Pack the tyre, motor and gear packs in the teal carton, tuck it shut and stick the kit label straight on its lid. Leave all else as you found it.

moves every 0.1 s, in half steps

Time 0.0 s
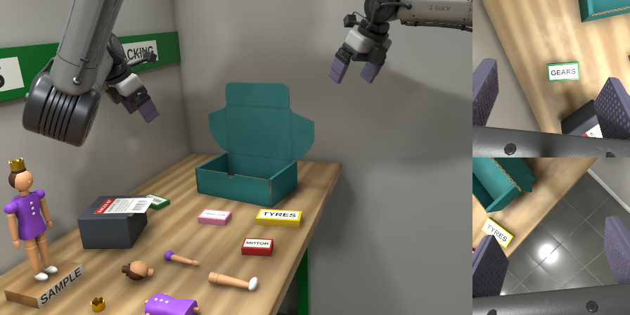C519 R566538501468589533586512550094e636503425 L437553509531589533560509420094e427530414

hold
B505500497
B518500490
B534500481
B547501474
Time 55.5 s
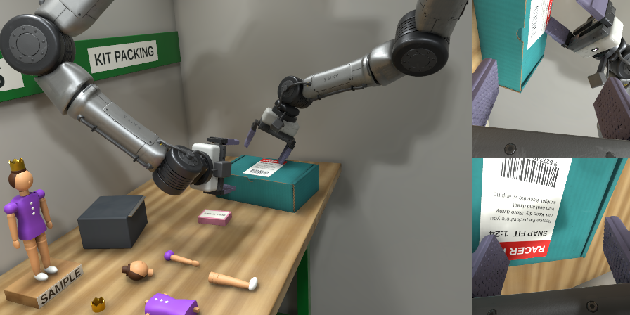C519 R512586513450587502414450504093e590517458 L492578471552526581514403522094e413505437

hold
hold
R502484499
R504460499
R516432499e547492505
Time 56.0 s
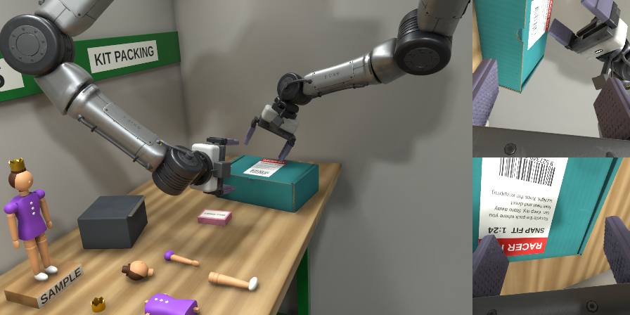C519 R512583513450587503413450504094e592516459 L491578471552526581514403522094e413505437

R529418497e560488504
R541414497
R547420498
R543434500
R535450499
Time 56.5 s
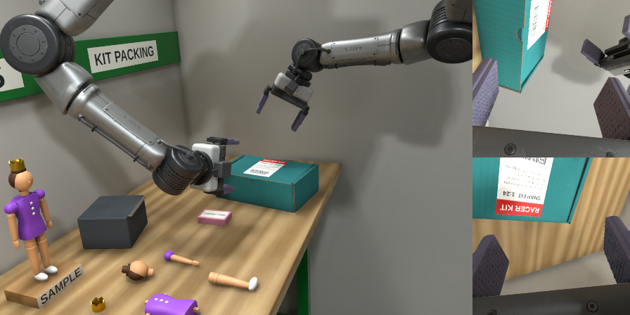C519 R522562512450587503413450504094e608512460 L492578471552526581514403521094e413505437

R518472498
R506490498
hold
hold
hold
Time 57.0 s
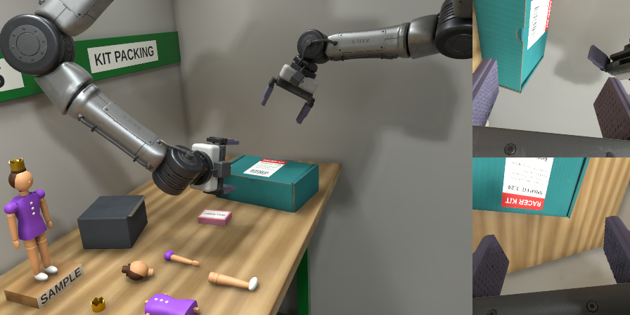C519 R525559512450587503414450504094e612510461 L491578471552526581514403521094e413505437

hold
hold
hold
hold
hold
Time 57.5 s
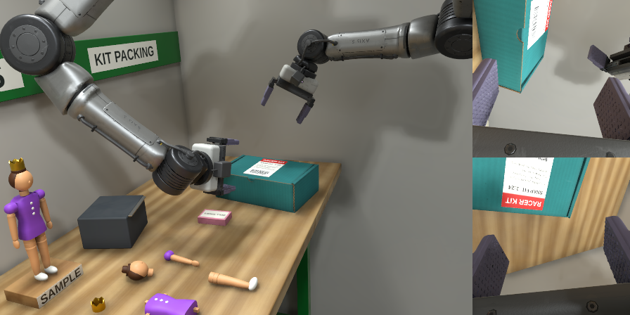C519 R525559512450587503414450504094e612510461 L491578471552526581514403521094e413505437

done
